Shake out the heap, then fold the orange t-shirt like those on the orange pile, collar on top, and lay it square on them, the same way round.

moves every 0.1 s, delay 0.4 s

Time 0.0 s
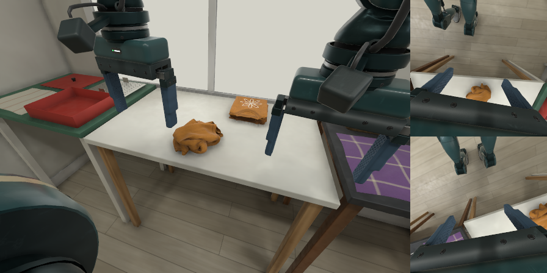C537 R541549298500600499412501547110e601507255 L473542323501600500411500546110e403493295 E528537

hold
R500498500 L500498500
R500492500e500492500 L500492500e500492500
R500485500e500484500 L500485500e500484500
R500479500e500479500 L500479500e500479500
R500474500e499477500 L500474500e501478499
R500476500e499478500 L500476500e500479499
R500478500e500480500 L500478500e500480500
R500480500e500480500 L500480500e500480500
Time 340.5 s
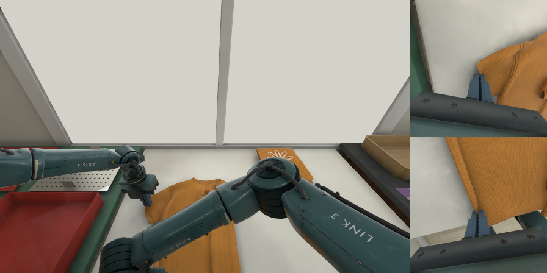C535 R469644282509600500600491499003e533564303 L449641347510599499598490485003e400551297 E500535

R503495501500500504500 L507487500501498503500
R503495500499500504500 L509487500501498503500
R504495500500500504500 L510486500502498503500
R505495500500500505500 L511486500502498503500
R505496500500500505500 L513486500502498504500
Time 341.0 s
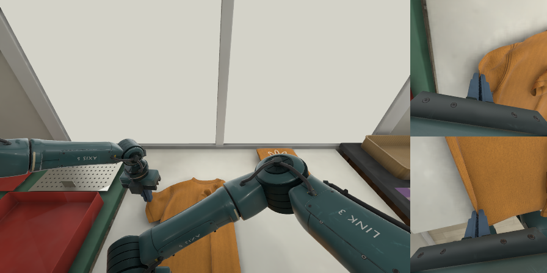C535 R470642282502600500600498499003e537563304 L452635347505600502599495488003e402546299 E500535

R506496500500500505500 L515486500502498504500
R506495500500500505500 L517487500502498504500
R507495500500500505500 L518488500501498504500
R508496500500500505500 L520489500502498504500
R508496500500500506500 L521490500502497503500
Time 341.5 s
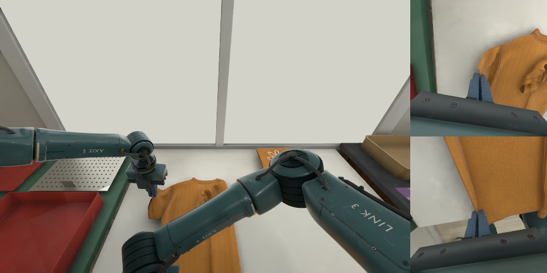C535 R472639282494600500600506499003e544562306 L458627347498600505600502492003e406541301 E500535

R509497500500500506500 L522490500502497504500
R509497500500500505500 L522492500502498504500
R509498500500500505500 L523494500502498504500
R509498500500500506500 L524495500503497504500
R510498500499500506500 L524496500503497504500
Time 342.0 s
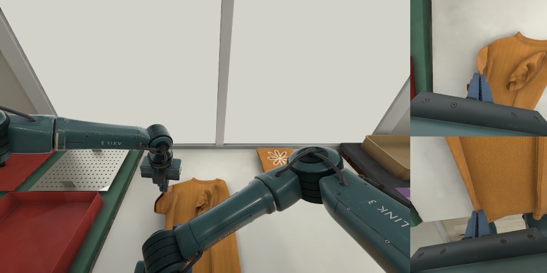C535 R477637282483599500599517499003e554562307 L469621347491599508600509496003e416537306 E500535

R510498500500500506500 L524498500502498504500
R509500500500500505500 L524500500502498504500
R509500500500500505500 L524502500503498503500
R509500500500500506500e519501496 L522504500503498503500
R508501500500500506500e518500496 L521505500503497504500
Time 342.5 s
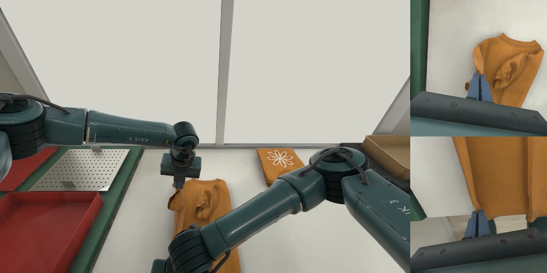C535 R482635282473596500596527499003e566562307 L482618347483598512599517502003e430536309 E500535

R507502500500500505500 L520506500503497504500
R507502500500500505500 L519507500502498504500
R507502499500500505500 L517509500502498503500
R506502500500500505500 L516510500503498503500
R505503500500500505500 L514510500503498503500
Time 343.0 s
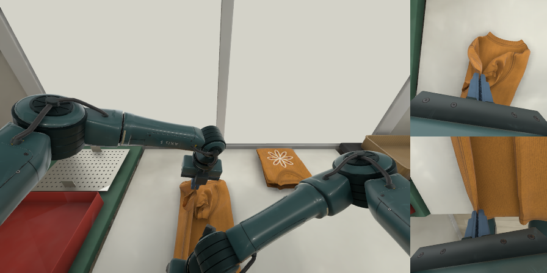C535 R486636282463593501593537499003e576563305 L494620347476596516597523507003e445539310 E500535

R505504500500500505500 L512511500502498503500
R504503500500500505500 L510511500502498503500
R503503500500500504500 L509512500502499503500
R503504500500500504500 L507511500503499502500
R503504501500500504500 L506511500502498502500
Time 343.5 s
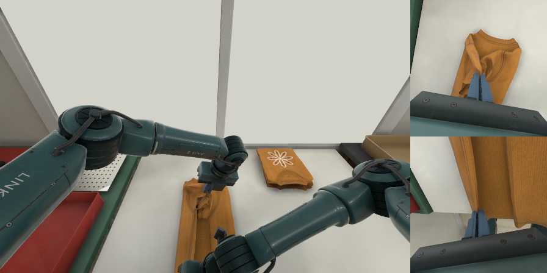C535 R490637282455589501589545499003e585566301 L503625347470593519595529512003e457544309 E500535

R502503501500500504500 L505511500502498502500
R501503500500500503500 L504510500502499502500
R501503500500500503500 L503510500502499502500
R501503500500500503500 L502509500502499502500e507514497
R501503500500500503500 L501509500501499502500e505516497
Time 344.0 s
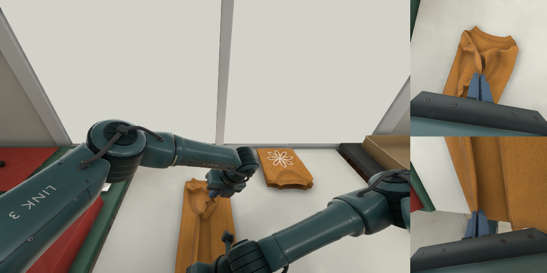C535 R492639282448585501585552499003e590568297 L507631347464591521593533516003e465549307 E500535

R500503500500500502500 L500508501501499502500e503512496
hold
R500500500500500501500
L500500500
hold
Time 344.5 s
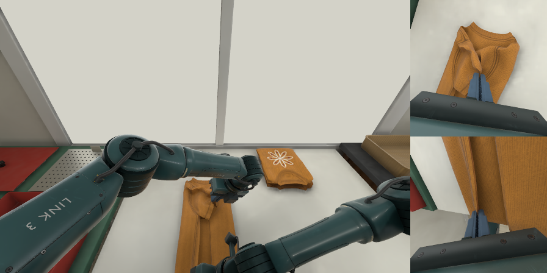C535 R492641282443582500582557499003e593570295 L508636347461589523592536519003e469556305 E500535

hold
hold
R500499500500500500510 L500500500500500500510
R500499500500500500514 L500500500500500500513
R501499500 L501499500
R502498500500500500505 L501499500500500500507
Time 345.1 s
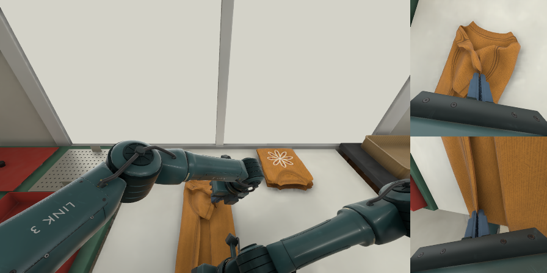C535 R492641282442582500582558499003e593570295 L508637347460588524591536519003e469556304 E500535

R502498500 L501498500
R502498501 L501498500500500500503
R504496500 L503497499
R506494500500500499503e503491502 L505495498
R508492500 L508492497
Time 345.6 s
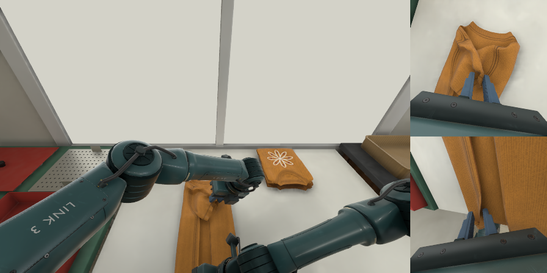C535 R493640282442582500582558499022e594570295 L509637347460589524591536519022e469556304 E500535

R509490500500500498500 L509490497500500500503
R512490499500500498500 L507489498
R513489500500500498504 L505488498500500500503
R515487501500499496500 L502487499500501499500
R518486503501499495500e508476501 L499486500499502498500
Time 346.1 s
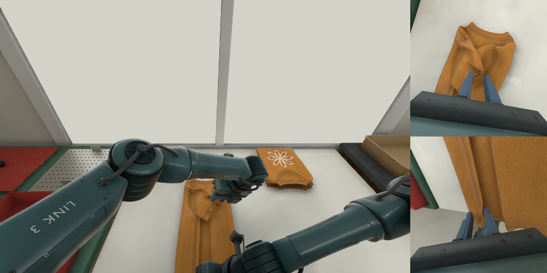C535 R496637282443582500582557499025e597565295 L511634346460589524591536519028e471554304 E500535

R522485505502498493500 L495485502498504496500
R526483508503497491506 L494483502497507495505
R528482510503496490500 L493482503497508494500
R528482511503496489503 L491482504497509493500
R526482513504495489500 L490483504497510493500
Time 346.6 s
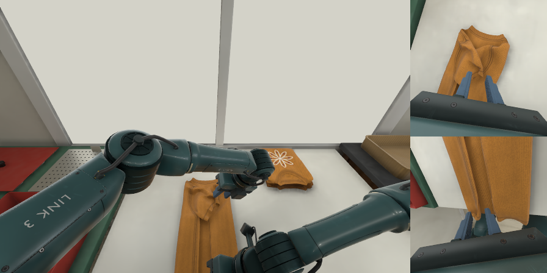C535 R504630283449586501586551501029e602554294 L513626346463590524592534517031e467549306 E500535

R524484515504495490500e504470495 L489484504498511493504
R520486515504495491500e502474496 L490487503498511494500
R515488516504494493504e502480496 L490490504498510495500
R510491518504494495500e499484498 L489492505498509496500
R507493521504494496500e499488499 L487494505498510496504
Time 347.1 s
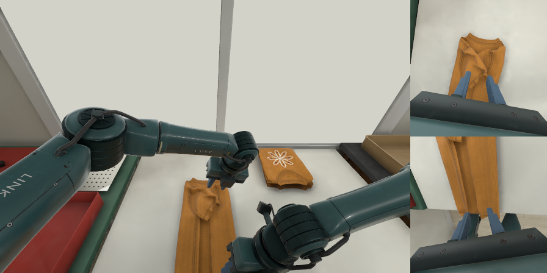C535 R519619289466594503594533511038e607537291 L508617348478594524597523499039e451541310 E500535

R505493525504492496500 L485495505498511497500
R505493530505491496504 L484496506499511497500
R504494533505491496500 L484495507499511497500
R504494536505490496500 L483496507499512498503
R503494538506489497500 L482496507499512498500
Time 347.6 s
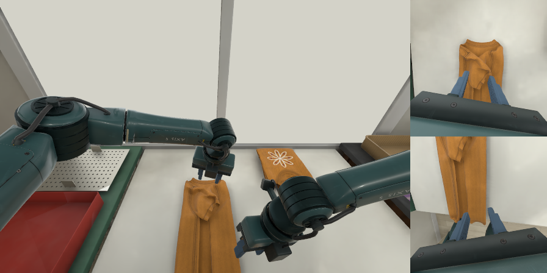C535 R526614299476597507595522524042e607529290 L502612350491597524597514479044e438538310 E500535

R503495539506489497503e492495505 L481497508499512498500
R503496540506489496500e489495507 L480497508499512498500
R503496540506489496500e490498507 L480497507499512498503
R503495539505489497500e492500506 L482497507500512498500
R503496538505490497500 L483497507500511498500
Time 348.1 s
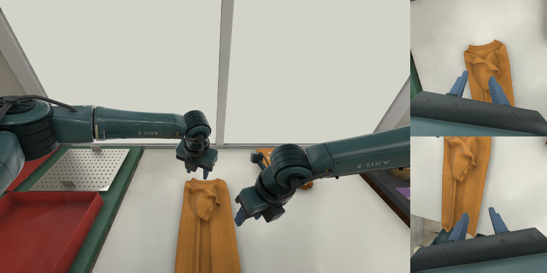C535 R528610318481597512589512543049e604526292 L492609354501597523590509458047e425537308 E500535

R502496536505490497500 L483498507500510499500
R502496533504491497503 L484498507500510499500
R502497528504492497500 L486498505500509498500
R502497523504494497500 L489498504501507498503
R501498513502496499500 L494499502501504499500
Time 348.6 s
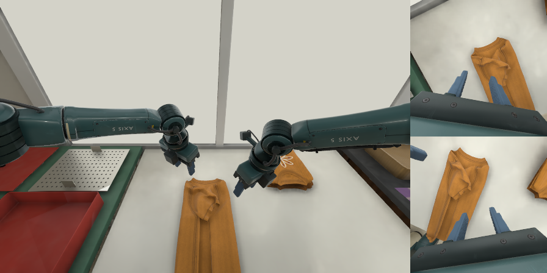C535 R530608340485597518579502561049e599527296 L482608358510597521579506439050e415538305 E500535

hold
L500500500
R500500500
hold
hold
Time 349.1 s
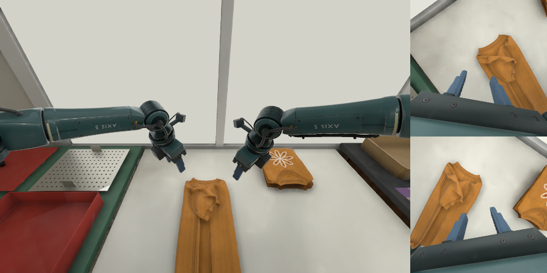C535 R531607351486597521571495570052e596528298 L476607360514597521570505429053e410539303 E500535

hold
B497500500
B488500500
B476500499
B464499499
B453499499
B445499499
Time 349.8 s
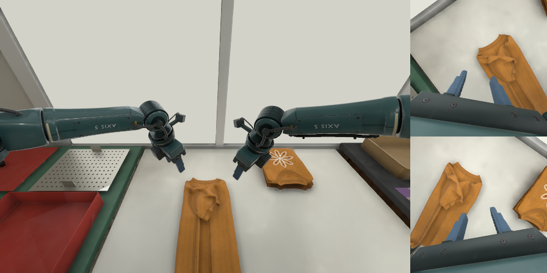C535 R531607351486597521571496570052e596528296 L476607360514597521571505429053e410539302 E500535

B440500498
B437500498
B437499499
B440499499
B446499499
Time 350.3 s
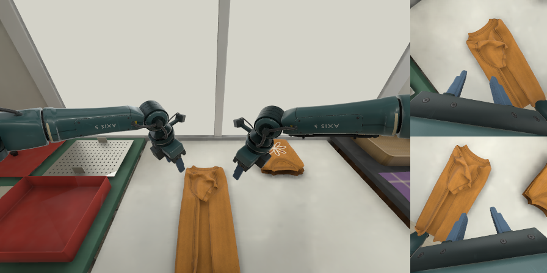C535 R531607351486597521571496570052e596528294 L476607360514597521571505429053e410539300 E500535

B453500499
B462500499
B474500499
B486500499
hold
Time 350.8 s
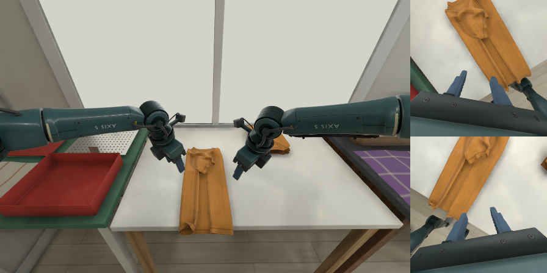C535 R531607351486597521571495570052e596528296 L476607360514597521571505429053e410539301 E500535

hold
hold
hold
hold
hold
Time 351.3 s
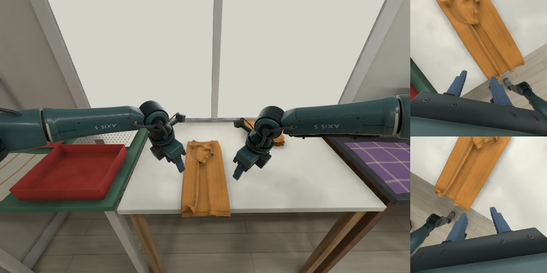C535 R531607351486597521571495570052e596528298 L476607360514597521571505429053e410539303 E500535

hold
R500501499500504501503 L500501498500496499500
R500503498500508502504 L500503496500491498503
R500504497499511502500 L499504495500489498500
R499504497499512502500 L499504494499488498500
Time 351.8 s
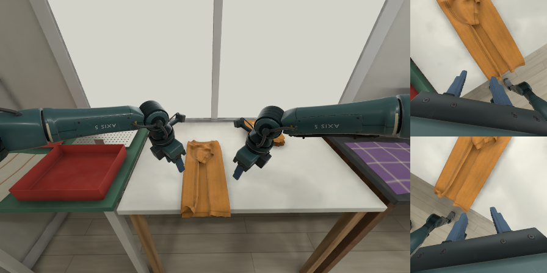C535 R531607351486597521571496570052e596528298 L476607360514597521571505429053e410539303 E500535

R499503497500512503500 L499504494499487497500
R499504496500513503504 L499504494500486497504
R499504496499514503500 L499504493500486497500
R499505496499515504503 L499504492499486497503
R500505496499516504500 L499505492499484496500
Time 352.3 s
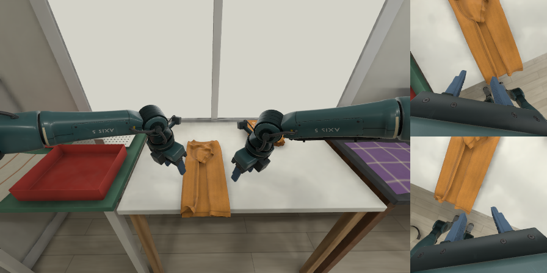C535 R531609350486596523584499554056e596528298 L476609357514596523584501445056e408540302 E500535

R500505496499516504503 L499506492500483496503
R499505495499516504500 L499506492499483496500
R499506496500516504500e500499500 L499506492499483496500
R499506496500517505500 L500505492500483495500
R498505496499517505505 L500505492500483495505
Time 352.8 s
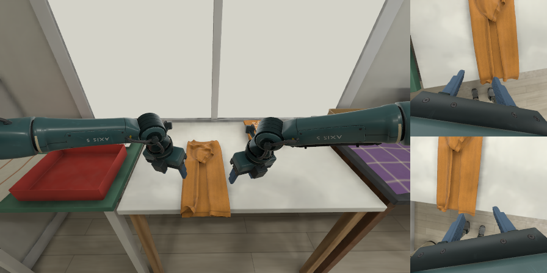C535 R530611348487596526596506528066e597529297 L475611353513595527596495472066e405541301 E500535

R499506496499517505500 L499506493500483495500
R499506496500517505500 L499507493500483495500
R499506496500516505500 L500506493500483495500e499503499
R498506496500516505504 L500506494500484495504e499503499
R498507496500516505500 L500507494500484495500e499506499
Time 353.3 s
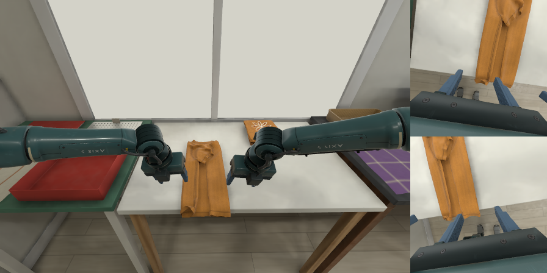C535 R530615345487595530599515497071e597530298 L475615349513595530599485504071e403544300 E500535

R498507497500515505500 L499507495500484495500e497507498
R499506498500515505500 L500506496500485495500e499506499
R498507498500516505504 L501507496501484495505
R497508497500516506500e498507502 L502508496501484495500
R496509497501517507503e498507502 L503509495501483494500
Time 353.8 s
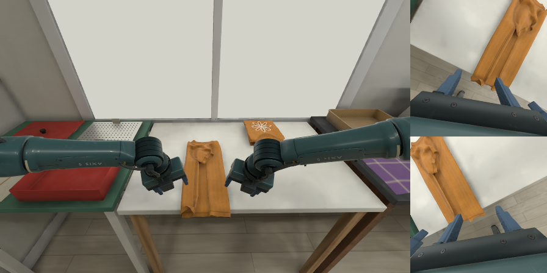C535 R529618343488593534592524467075e598534298 L475618346512593534591476534075e402546299 E500535

R495509497501518507500e498511502 L503508495502482493500
R495509497501518507500 L504509496502482493504
R495509498501518507500 L504510496502482493500
R494510498502518507504 L505510496502483493500
R494510498502517507500 L505510496502483492500
